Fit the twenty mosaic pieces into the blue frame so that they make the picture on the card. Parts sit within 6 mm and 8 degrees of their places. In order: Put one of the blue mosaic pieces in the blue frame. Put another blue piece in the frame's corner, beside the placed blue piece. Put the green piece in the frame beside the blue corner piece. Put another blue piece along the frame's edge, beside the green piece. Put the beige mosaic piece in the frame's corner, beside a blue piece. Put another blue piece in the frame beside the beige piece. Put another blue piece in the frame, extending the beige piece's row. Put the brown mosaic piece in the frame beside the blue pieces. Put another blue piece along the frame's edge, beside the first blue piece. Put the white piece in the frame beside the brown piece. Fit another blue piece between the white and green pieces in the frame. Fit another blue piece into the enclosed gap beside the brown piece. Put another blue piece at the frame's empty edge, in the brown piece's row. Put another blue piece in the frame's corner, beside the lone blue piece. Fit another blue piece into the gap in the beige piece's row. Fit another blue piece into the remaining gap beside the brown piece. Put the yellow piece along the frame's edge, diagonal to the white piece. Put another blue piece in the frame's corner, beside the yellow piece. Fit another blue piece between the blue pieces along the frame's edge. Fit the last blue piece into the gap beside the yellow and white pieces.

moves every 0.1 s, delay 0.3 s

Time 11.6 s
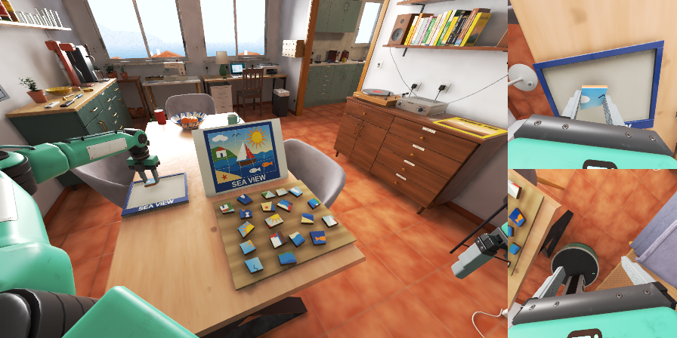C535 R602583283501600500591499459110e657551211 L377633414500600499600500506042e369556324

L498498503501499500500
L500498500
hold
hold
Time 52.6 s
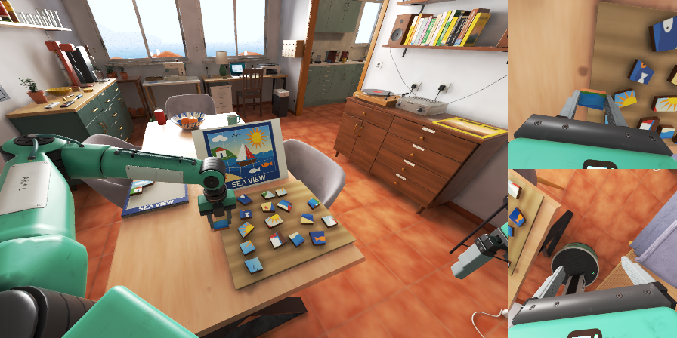C535 R602584283500600500591500459110e657551211 L467630352501600499596500529048e381554336

L438499526500498501500
L439499526500498501500
L439499527
L439500527501498500500
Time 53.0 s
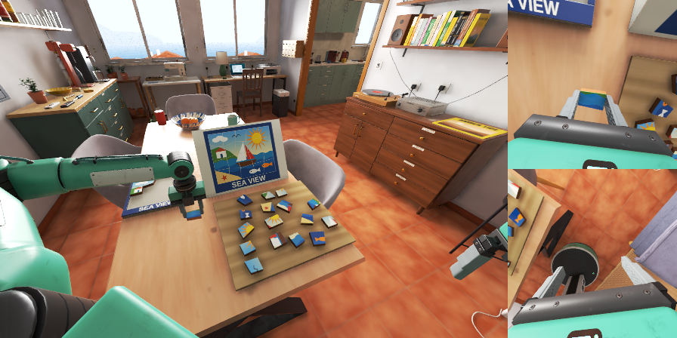C535 R602584284500600500591500459110e657551211 L441631364500600499595500531048e364558318

L439501527
L439502527500498501500
L440503527500498501500
L440504527
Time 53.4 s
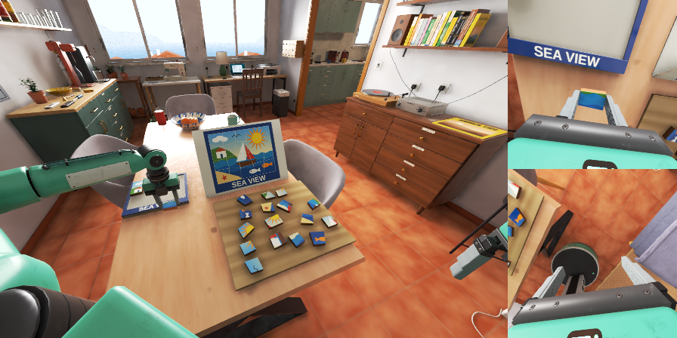C535 R602584284500600500591500459110e657551212 L414631375501600499594500534048e356561306

L442504526501498500500
L446504524
L456503520501498501500
L467501516
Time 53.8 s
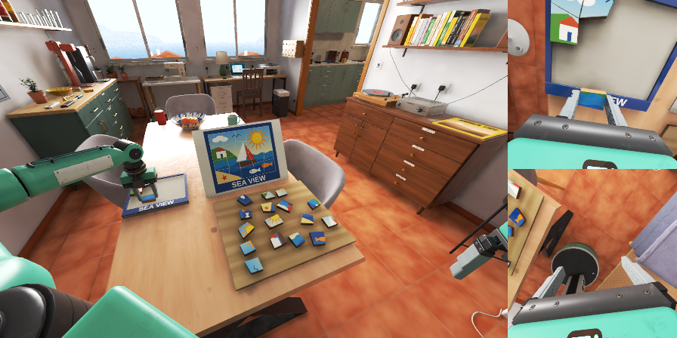C535 R602584284500600500591500459110e657551212 L388633387500600499593500536048e354562302

L481500510
L492499505
hold
hold
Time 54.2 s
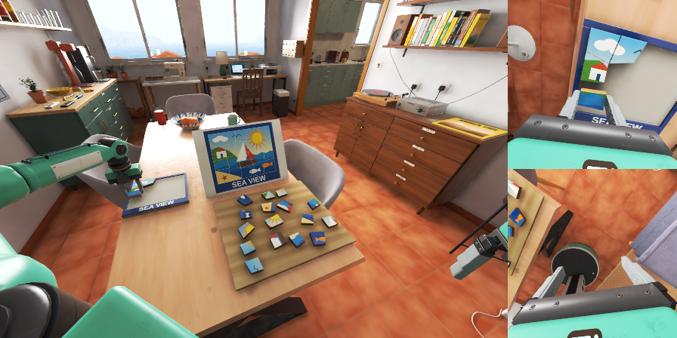C535 R602584284501600500591500459110e657551211 L370635395500600500592500538048e355562304

hold
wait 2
L502497498
hold
hold
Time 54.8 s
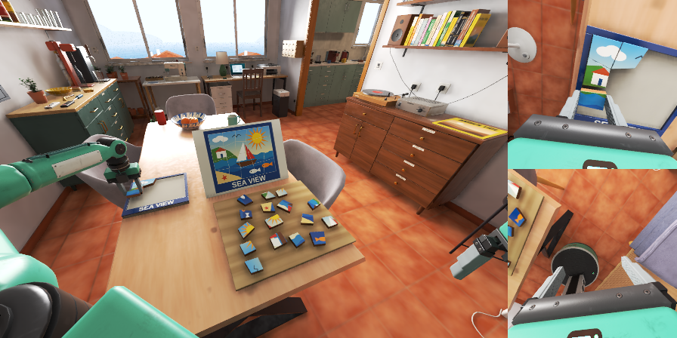C535 R602584284501600500591500459110e657551211 L369635396499600500592501538048e356562305

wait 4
L501499499
L500501499500499500500
L500503499
L500503499
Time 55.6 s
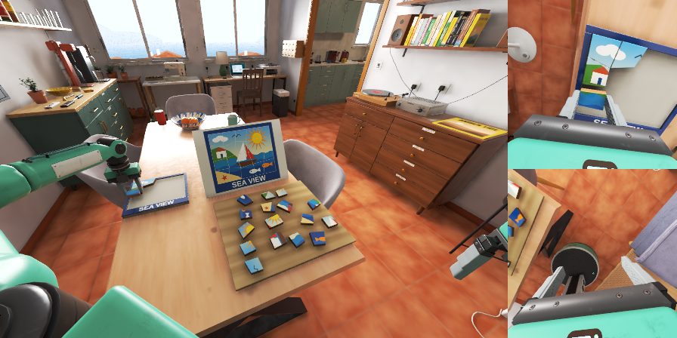C535 R602584284501600500591500459110e657551212 L369635396499600500592501538048e356562305

L500503499
L500504499
L501504499
L501504499
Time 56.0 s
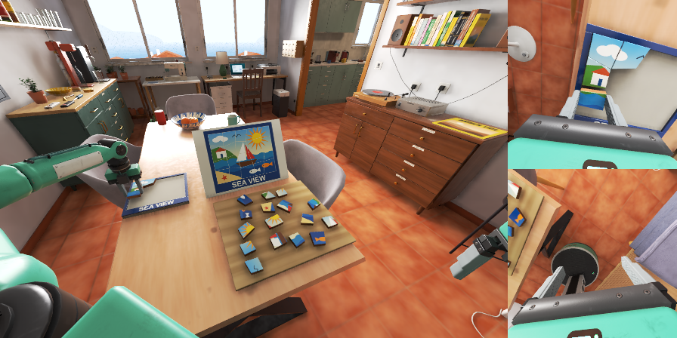C535 R602584284501600500591500459110e657551211 L369636396499600500592501539048e356562305

L500504499
L499504499
L499503499
L500503499
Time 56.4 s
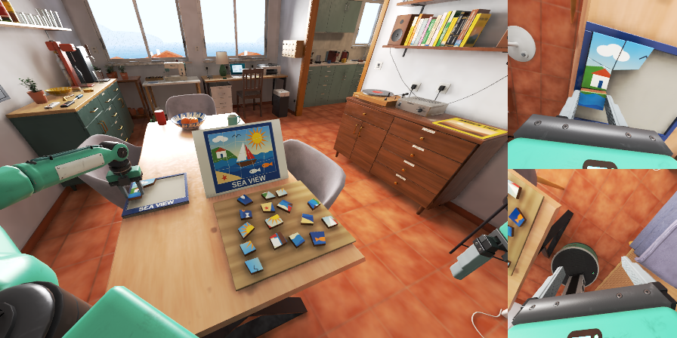C535 R602584284501600500591500459110e657551211 L369639396499600500592501539048e356562306

L501503499
L500498499
hold
hold
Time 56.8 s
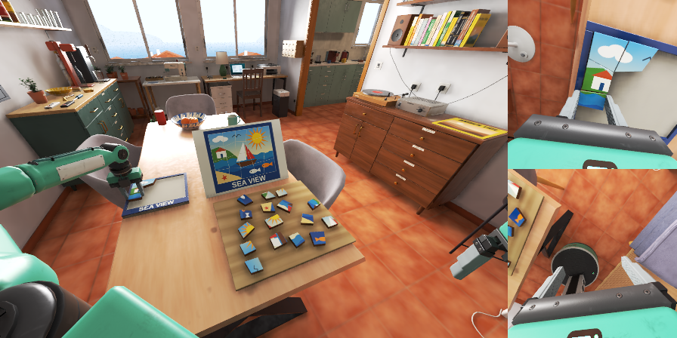C535 R602584284501600500591500459110e657551212 L368640396499600500592501539048e356562306

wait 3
L501499499500500500510
L501499498500500501508
hold
hold
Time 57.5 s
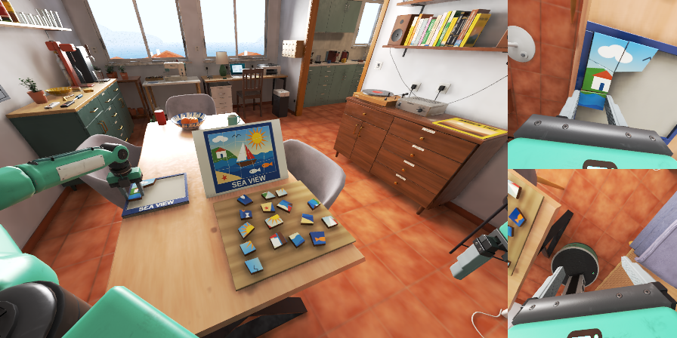C535 R602584284501600500591500459110e657551211 L368640396499600500592501539048e356562306

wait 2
L500494499
L501489499
L503484498501501500500
L507481497501502500500
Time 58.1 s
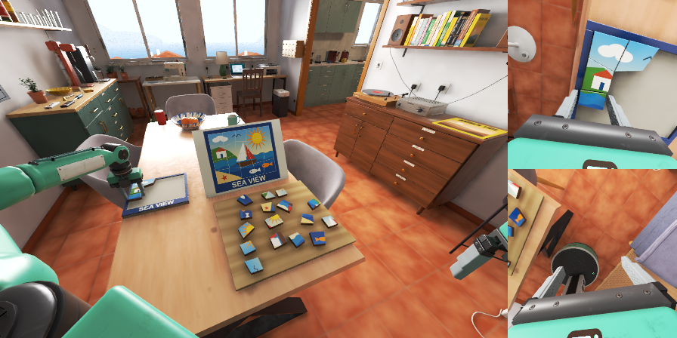C535 R602584284501600500591500459110e657551211 L368641396498600500592501539056e356562306

L520483491500507500500
L535486486500514500500
L549491482500519500500
L559495480499522500500
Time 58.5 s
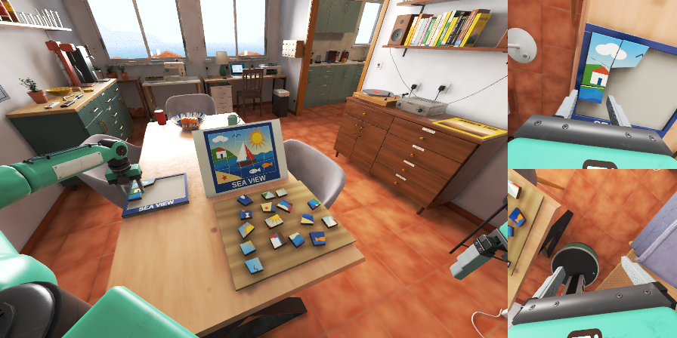C535 R602584284501600500591499459110e657551211 L370635395499600500593501538056e355562305

L563498480499524500500
L564499481499524500500
L565499483500524499500
L565499485500524499500
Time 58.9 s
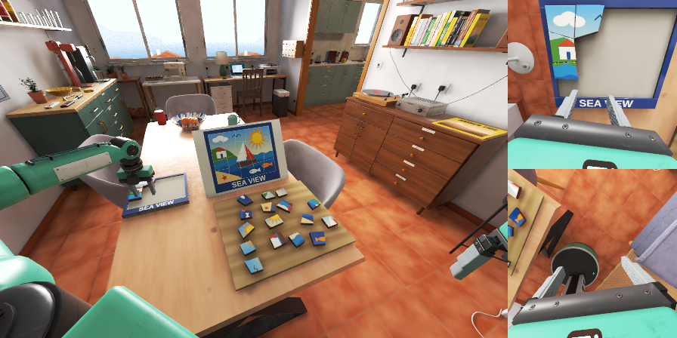C535 R602584284501600500591499459110e657551212 L389631389499600501599501512056e355561303

Re500500500 L565499487499524500500e519496530
L565499489499524500500e523495534
L565498491500524499500e527496536
L565500491500524499500e533497538
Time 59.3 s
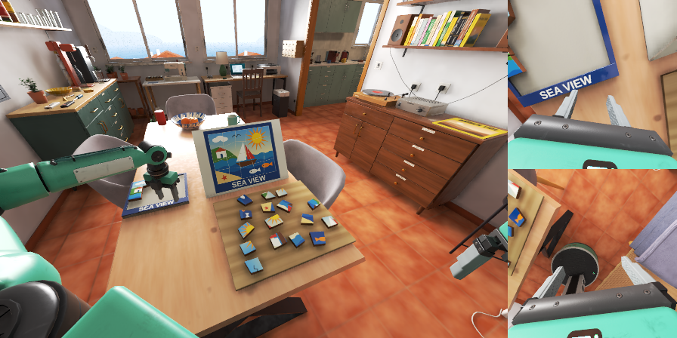C535 R602584284501600500591499459110e657551212 L417631382499600501597501477056e359561310

L566500493500524499500
L566500496500524500500
L567501498500524500500
L566502499500524499500e549499536
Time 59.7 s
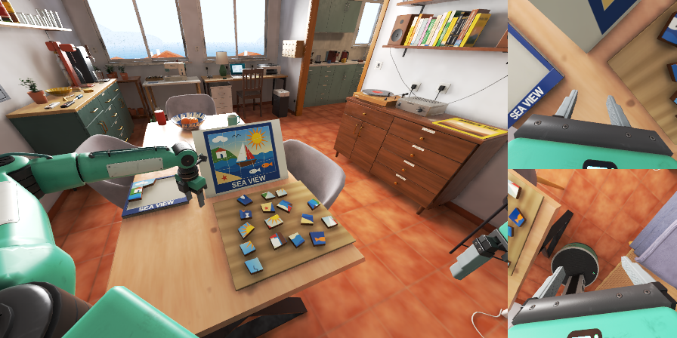C535 R602584284501600500591499459110e657551211 L445631378499600500583501444056e370560325

L566503500500524499500e553500534
L564503503500523500500e557501531
L563503504500523499500e559503527
L559503505500522499500e555502521
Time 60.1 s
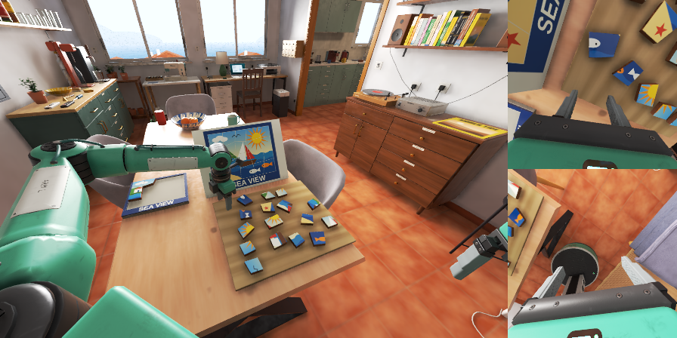C535 R602584283501600500591500459110e657551211 L477632377500600500554500416056e395559345

L549502505500518499500
L535501504500513499500
L520500502500508499500
L509499501
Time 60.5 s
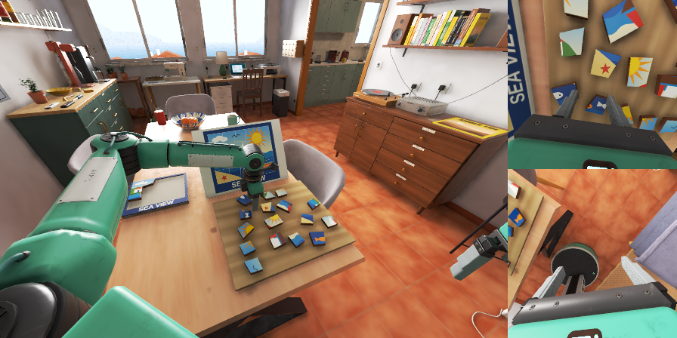C535 R602584283500600500591500459110e657551211 L500634378500600500526500403056e413560353

L503499500501501500500
hold
hold
hold
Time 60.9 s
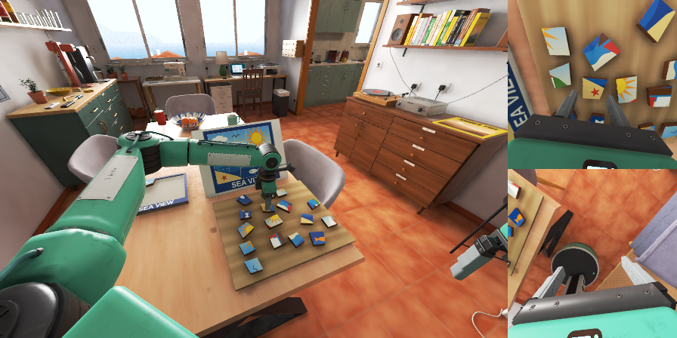C535 R602584283500600500591500459110e657551211 L511635380500600500513499401056e423561356

hold
hold
L497500500
hold
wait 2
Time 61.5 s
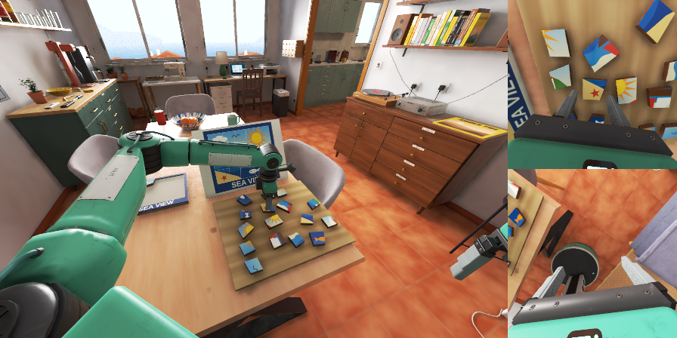C535 R602584283500600500591500459110e657551211 L512635380500600500513500401056e423561356

L499503499
L499506499
L498510499
L498512499
